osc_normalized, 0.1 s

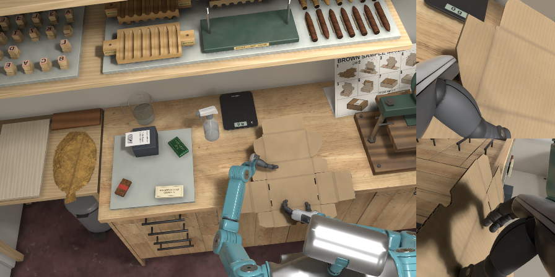R 434 -13 8, 84 -2 -54, 8 99 9, 72, tips 16 3 124, 21 90 125, 4 91 125. L 618 68 73, 4 -89 -45, -85 -26 45, 70, tips 15 -5 124, 21 -89 125, 4 -89 125. Base. Camera -240 290 1676, 54 2 -84, -8 -99 -8

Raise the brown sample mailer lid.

[0.000, 0.000, 0.000, 0.000, 0.000, 0.000, -0.50, 0.000, 0.000, 0.000, 0.000, 0.000, 0.000, 0.000, 0.000, 0.000, 0.000, 0.000, 0.000, 0.000, 0.000, 0.000, -0.45, 0.000, 0.000, 0.000, 0.000, 0.000, 0.000, 0.000, 0.000, 0.000, 0.000, 0.000, 0.000]
